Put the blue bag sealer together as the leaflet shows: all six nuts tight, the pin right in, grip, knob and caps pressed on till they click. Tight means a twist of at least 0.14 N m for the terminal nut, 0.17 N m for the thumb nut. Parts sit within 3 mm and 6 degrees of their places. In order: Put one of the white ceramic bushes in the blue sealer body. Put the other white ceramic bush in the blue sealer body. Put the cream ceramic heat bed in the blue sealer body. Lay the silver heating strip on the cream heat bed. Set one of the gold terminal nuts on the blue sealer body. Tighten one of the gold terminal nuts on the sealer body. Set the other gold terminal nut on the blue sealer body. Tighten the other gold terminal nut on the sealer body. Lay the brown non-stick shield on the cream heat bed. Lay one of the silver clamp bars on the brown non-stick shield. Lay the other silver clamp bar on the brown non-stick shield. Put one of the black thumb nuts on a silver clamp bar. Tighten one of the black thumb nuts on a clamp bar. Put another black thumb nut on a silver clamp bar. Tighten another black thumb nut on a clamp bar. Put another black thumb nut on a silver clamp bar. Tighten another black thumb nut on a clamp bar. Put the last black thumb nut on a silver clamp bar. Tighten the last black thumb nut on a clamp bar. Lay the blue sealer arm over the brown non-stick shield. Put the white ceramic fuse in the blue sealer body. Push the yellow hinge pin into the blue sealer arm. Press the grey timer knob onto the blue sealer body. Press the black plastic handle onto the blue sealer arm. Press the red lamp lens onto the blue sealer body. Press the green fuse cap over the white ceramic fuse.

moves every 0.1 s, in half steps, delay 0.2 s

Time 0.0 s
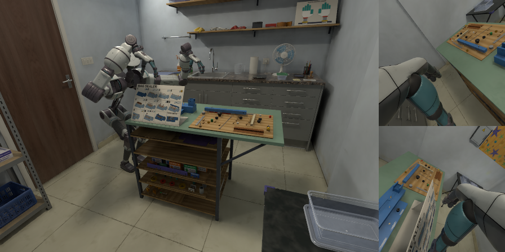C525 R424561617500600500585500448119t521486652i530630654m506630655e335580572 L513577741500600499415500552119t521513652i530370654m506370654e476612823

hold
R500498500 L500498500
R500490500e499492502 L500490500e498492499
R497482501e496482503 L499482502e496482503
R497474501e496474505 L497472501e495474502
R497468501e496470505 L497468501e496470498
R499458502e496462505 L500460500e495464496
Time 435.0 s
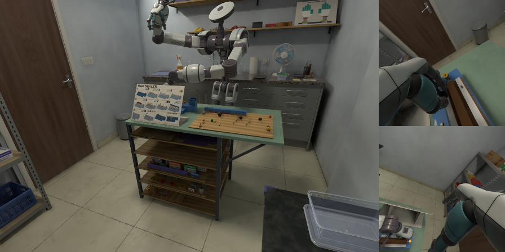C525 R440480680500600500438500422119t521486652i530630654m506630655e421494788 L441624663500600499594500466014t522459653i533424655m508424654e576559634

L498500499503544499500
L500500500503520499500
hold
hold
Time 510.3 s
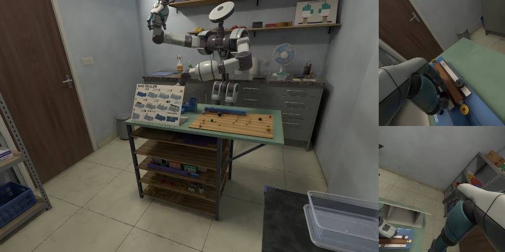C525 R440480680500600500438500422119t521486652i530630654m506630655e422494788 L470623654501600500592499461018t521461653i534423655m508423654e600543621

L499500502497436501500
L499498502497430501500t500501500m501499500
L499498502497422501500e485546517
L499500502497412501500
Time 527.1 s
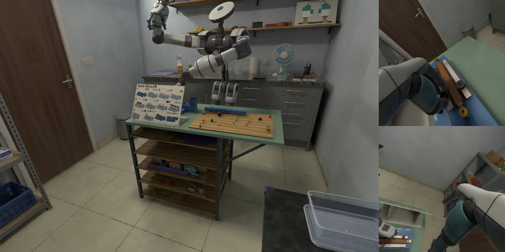C525 R440480680500600500438500422119t521486652i530630654m506630655e421494788 L470622653501600500594499466017t521461653i534424655m509423654e593522619

L501498498499452502500e513526500
L500500500497444501500m500499500
L499498502497434501500
L499502502497422501500e491564509
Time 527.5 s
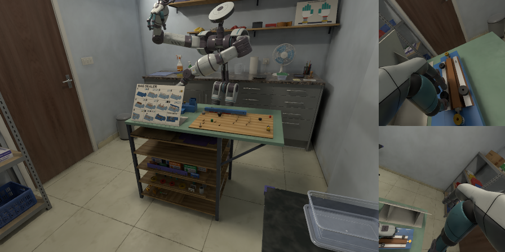C525 R440480680500600500438500422119t521486652i530630654m506630655e421494787 L470623654501600501600499498023t521463653i534420655m509421654e594521619

L499502502497410501500t501501500
L498500504497400501500t501501501e444552524
L499504506497396501500
L498504504496394498500e409548540
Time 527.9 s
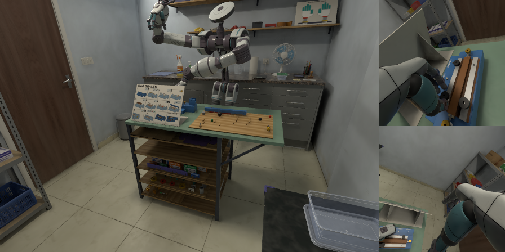C525 R440480680500600500438500422119t521486652i530630654m506630655e422494788 L470623653500600501585499552024t521464653i534419655m509420654e593534620

L498506504497396496500
L496502503497406496500e414544547
L499504502497424496500
L499502502497456496500
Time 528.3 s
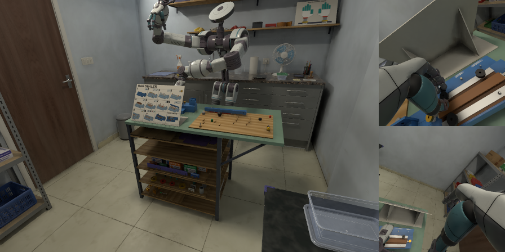C525 R440480680500600500438500422119t521486652i530630654m506630655e421494787 L469623654499600501525499597025t521465654i534419655m509420654e577545628

L501504503498484495500
hold
hold
hold
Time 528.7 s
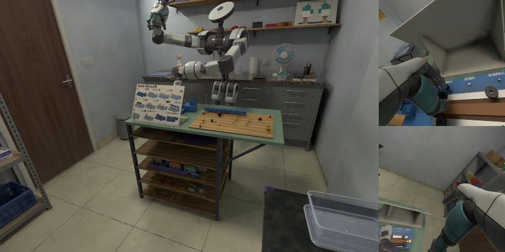C525 R440480680500600500438500422119t521486652i530630654m506630655e421494787 L469624654500600500489500599025t521464654i534419655m509420654e569550634

hold
hold
hold
hold
